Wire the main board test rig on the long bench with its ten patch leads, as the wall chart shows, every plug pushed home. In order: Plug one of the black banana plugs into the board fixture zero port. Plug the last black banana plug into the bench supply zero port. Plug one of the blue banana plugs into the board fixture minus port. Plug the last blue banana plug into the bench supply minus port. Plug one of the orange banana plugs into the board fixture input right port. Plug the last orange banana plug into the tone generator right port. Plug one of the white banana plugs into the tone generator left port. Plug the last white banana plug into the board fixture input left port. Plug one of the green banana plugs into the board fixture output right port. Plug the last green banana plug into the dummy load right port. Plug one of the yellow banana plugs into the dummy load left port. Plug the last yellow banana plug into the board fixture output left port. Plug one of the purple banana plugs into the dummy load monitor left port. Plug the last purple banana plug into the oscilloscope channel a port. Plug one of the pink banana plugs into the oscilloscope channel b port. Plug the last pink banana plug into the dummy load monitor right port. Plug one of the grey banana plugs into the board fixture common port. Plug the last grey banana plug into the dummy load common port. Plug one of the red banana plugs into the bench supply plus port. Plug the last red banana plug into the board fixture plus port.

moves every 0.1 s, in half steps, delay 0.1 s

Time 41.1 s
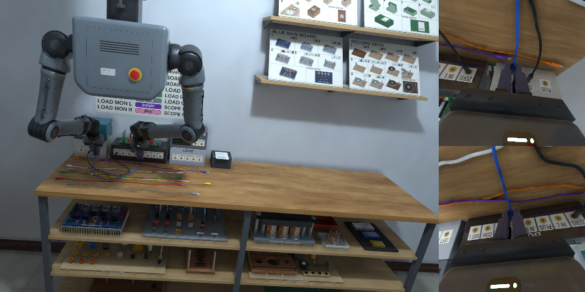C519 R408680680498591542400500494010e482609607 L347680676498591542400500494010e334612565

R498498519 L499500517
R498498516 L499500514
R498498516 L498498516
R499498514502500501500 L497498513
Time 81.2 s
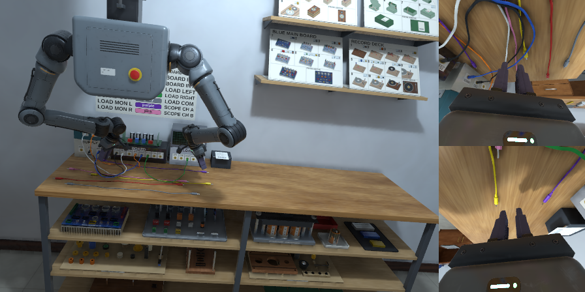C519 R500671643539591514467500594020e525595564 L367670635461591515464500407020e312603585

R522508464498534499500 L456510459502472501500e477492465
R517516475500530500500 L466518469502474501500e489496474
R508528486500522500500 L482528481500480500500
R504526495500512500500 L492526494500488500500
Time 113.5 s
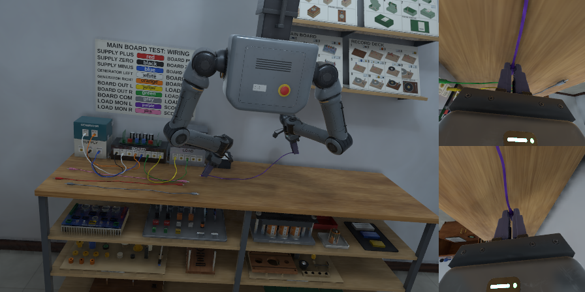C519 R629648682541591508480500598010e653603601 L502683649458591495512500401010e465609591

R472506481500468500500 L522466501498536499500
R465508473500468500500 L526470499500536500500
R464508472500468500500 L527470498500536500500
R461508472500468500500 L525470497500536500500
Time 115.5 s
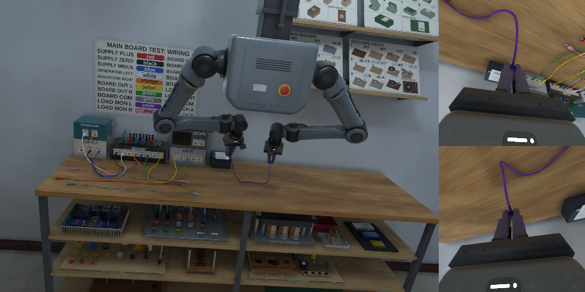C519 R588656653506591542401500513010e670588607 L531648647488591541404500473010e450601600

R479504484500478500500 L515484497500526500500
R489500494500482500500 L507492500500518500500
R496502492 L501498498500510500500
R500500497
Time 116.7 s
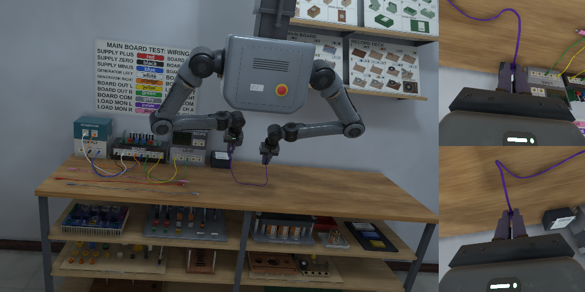C519 R579657649498590543400500494010e666585614 L530645646497591542400500494010e445601597

B501547500
B502555500
B502560501
B502564501
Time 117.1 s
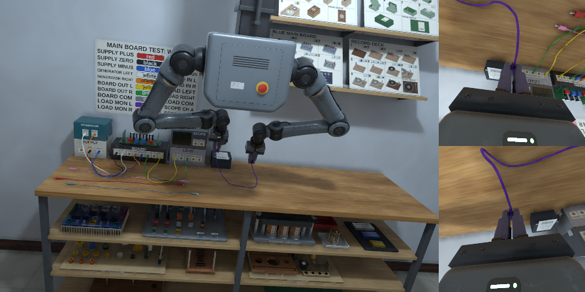C519 R558657648498590543400500494010e646585613 L510645645497591542400500494010e424601596

B502566500
L500500500 B502566500
B501566500
B501564500
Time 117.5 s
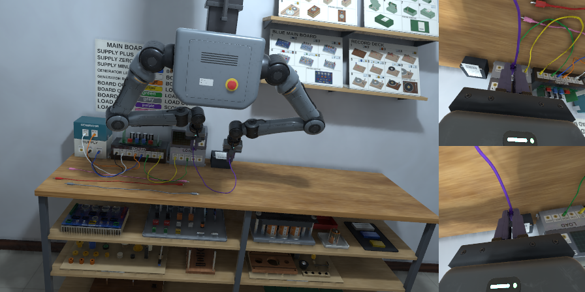C519 R529657646498590543400500494010e617585611 L480645643497591542400500494010e395601594

B502559500
B502554501
B501547501
B501540500
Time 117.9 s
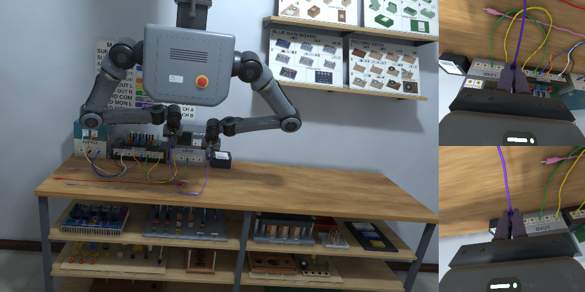C519 R502657645498590543400500494010e590585610 L454645642497591542400500494010e369601593

B501531500
B501521500
B500511500
hold
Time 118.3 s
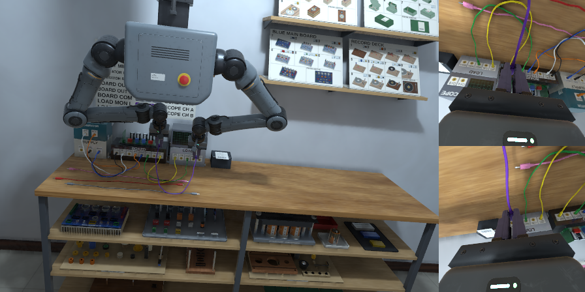C519 R487657644498590543400500494010e576585609 L439645641497591542400500494010e354601592

hold
hold
hold
hold
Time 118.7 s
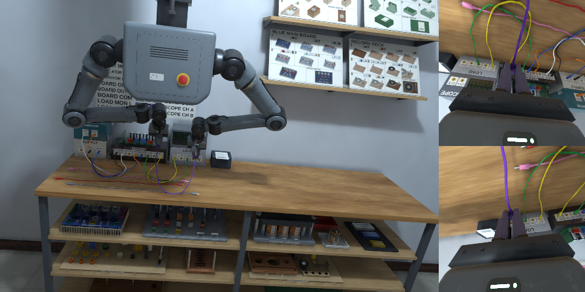C519 R487657644498590543400500494010e576585609 L439645641497591542400500494010e354601591

hold
hold
R498506516 L499498512
R494516534 L496496525
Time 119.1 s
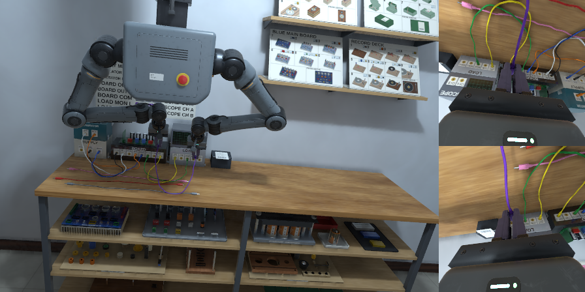C519 R487657644498590543400500494010e575585609 L439645641497591542400500494010e354601591

R493528552 L494496541
R495534569 L493494552
R495538579 L492494560
R492540582 L493494562
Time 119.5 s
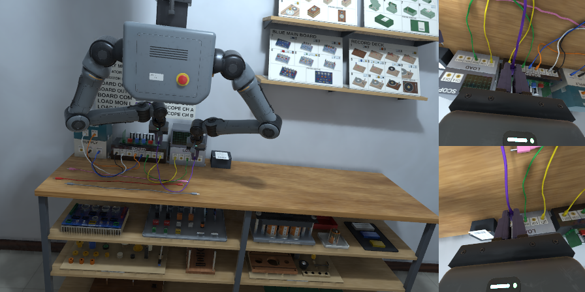C519 R486663657498591542400500494010e570593601 L437643651497591542400500494010e358604588

R491540584e456524524 L493494562
R491540581e457518533 L494496561
R494540571e461514531 L494500554
R495538556e468510528 L493506545
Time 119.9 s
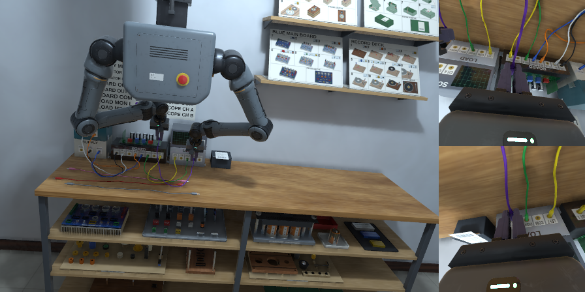C519 R484673675498591542400500494010e560598605 L436643664497591542400500494010e366608586

R497532543e476504525 L497510533
R498526532e481502518 L499508524
R499514514e490502510 L499504512
hold
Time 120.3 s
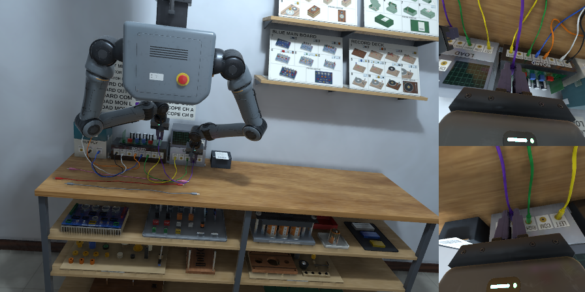C519 R483679683498591542400500494010e554600611 L435644671497591542400500494010e370609588

hold
L500500500
hold
R500500500
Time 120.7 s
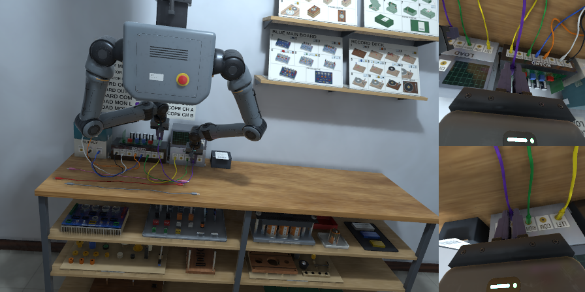C519 R483679683498590543400500494010e554600611 L435645671497591542400500494010e370609588

R502500501
hold
R502500501
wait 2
R500500510
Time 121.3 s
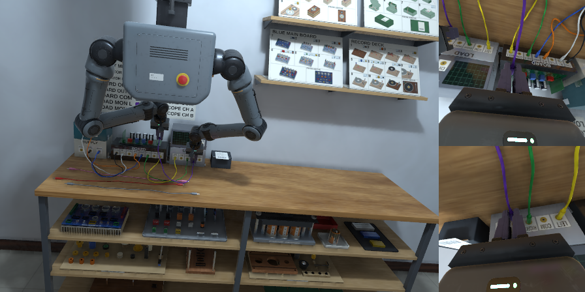C519 R483679683498590543400500494010e554600611 L435645671497591542400500494010e371609588

R498500519
R498498519
R499498514
R499500514
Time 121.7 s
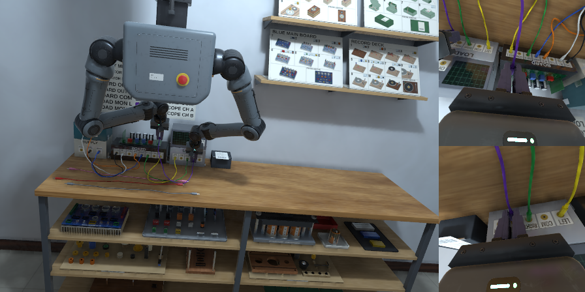C519 R483679687498591542400500494010e553600612 L435645671497591542400500494010e371609588

R499498517500500500500
hold
hold
hold
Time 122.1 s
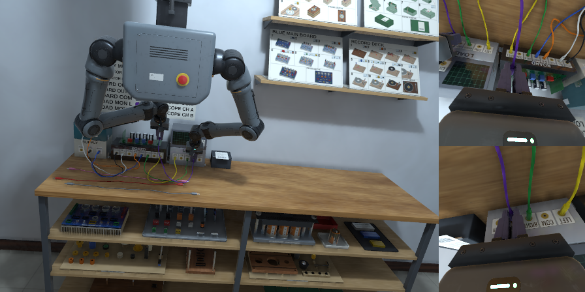C519 R483680688497591542400500494010e551601613 L435645671497591542400500494010e371609588

hold
R499496517
R499494527504500501500
R499492534
R498490539507502500500
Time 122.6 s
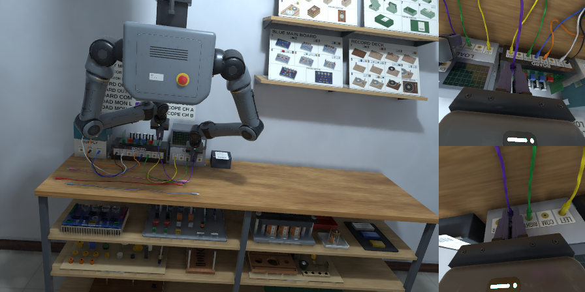C519 R483680689497591541400500494010e550601613 L435645670497591542400500494010e371609588

R499492527
R501494516504502501500
R501498506503500502500
R501500498502500501500
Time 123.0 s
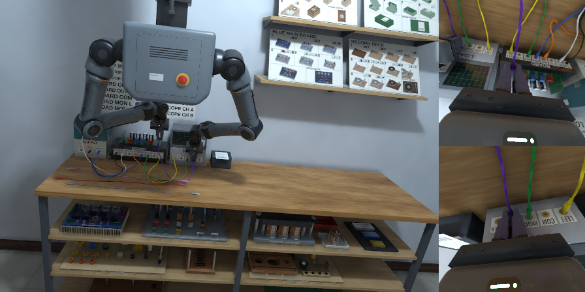C519 R483680690498591541400501494010e550601614 L435645670497591542400500494010e371609588

R502500497
hold
hold
R501500498500500500510
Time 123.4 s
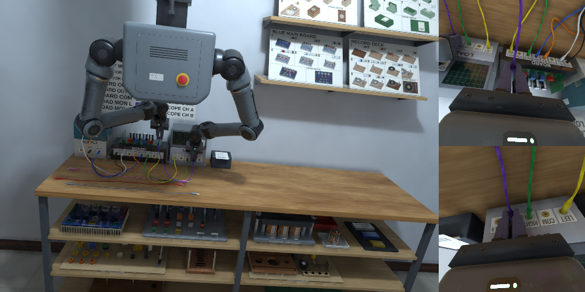C519 R483680690497591542400500494010e551601613 L435645671497591542400500494010e371609588

hold
hold
hold
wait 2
R500498497
